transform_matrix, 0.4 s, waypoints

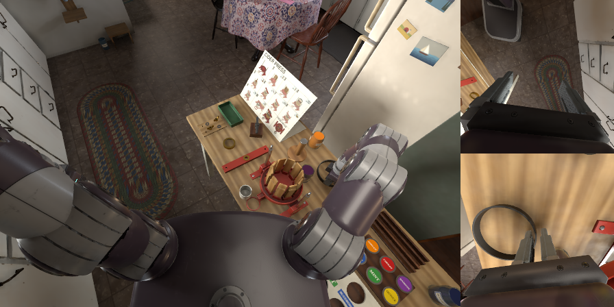R 384 -470 51, 0 0 -100, -73 68 0, 18. L 211 435 372, 0 0 -100, 1 100 0, 94. Base. Camera 9 -1 965, 50 0 -87, -1 -100 0
right matrix: -0.678 -0.735 -0.003 0.384 -0.735 0.678 -0.003 -0.470 0.004 0.000 -1.000 0.051; gripper: 0.018
left matrix: -1.000 0.010 -0.004 0.211 0.010 1.000 0.004 0.435 0.004 0.004 -1.000 0.372; gripper: 0.094
base: 0.000 0.000 0.000

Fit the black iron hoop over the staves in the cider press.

right matrix: -0.548 -0.837 -0.005 0.383 -0.837 0.548 -0.002 -0.479 0.005 0.003 -1.000 0.045
